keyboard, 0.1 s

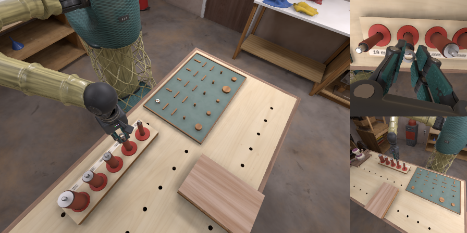R -184 607 276, 0 100 0, -77 0 -64, 20. Base. Camera 1697, 3 86 51, 100 -4 0

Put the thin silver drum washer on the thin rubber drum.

> x20
